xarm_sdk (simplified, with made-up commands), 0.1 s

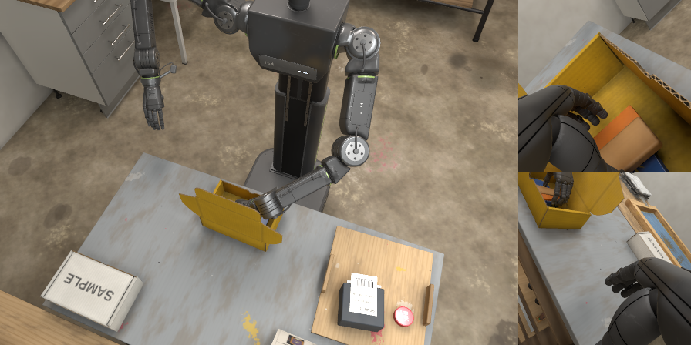R 342 -384 1045, 0 0 -100, 90 44 0, 81, tips 12 -11 103, 18 89 104, 3 89 105, -10 90 102, -24 87 86. L 525 0 893, 0 1 -100, 4 100 1, 68, tips 13 1 105, 18 -79 105, 4 -80 105, -11 -80 102, -23 -80 90. Base. Camera 1042 275 2109, -49 -20 -85, -37 93 -1
right.set_servo_cartesian([341.5, -383.9, 1045.5, 179.8, 0.0, 116.3])
right.set_gripper_position(850)
right.move_thumb(12.4, -10.8, 102.9)
right.move_index(17.7, 89.4, 104.1)
right.move_middle(3.1, 89.3, 105.3)
right.move_ring(-10.1, 89.7, 102.1)
right.move_little(-23.6, 87.4, 86.0)
left.set_servo_cartesian([525.3, -0.4, 893.4, 179.6, -0.3, 177.5])
left.set_gripper_position(713)
left.move_thumb(12.9, 0.7, 104.9)
left.move_index(17.9, -79.3, 105.2)
left.move_middle(3.8, -79.8, 105.4)
left.move_ring(-10.9, -79.6, 102.3)
left.move_little(-22.7, -80.4, 89.6)
base.move(0.0, 0.0, 0.0)

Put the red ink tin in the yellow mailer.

right.set_servo_cartesian([341.4, -383.6, 1045.6, 179.8, 0.1, 116.3])
right.set_gripper_position(844)
right.move_thumb(12.5, -10.6, 102.7)
right.move_index(17.6, 88.6, 104.4)
right.move_middle(3.1, 89.6, 105.3)
right.move_ring(-10.0, 89.9, 102.0)
right.move_little(-23.6, 87.6, 86.0)
left.set_servo_cartesian([525.6, -0.3, 925.8, 179.6, -0.3, 177.5])
left.set_gripper_position(716)
left.move_thumb(12.8, 1.2, 104.9)
left.move_index(17.8, -79.4, 105.1)
left.move_middle(3.9, -80.0, 105.4)
left.move_ring(-10.9, -79.8, 102.3)
left.move_little(-22.8, -81.0, 89.7)
base.move(0.0, -0.1, 0.0)
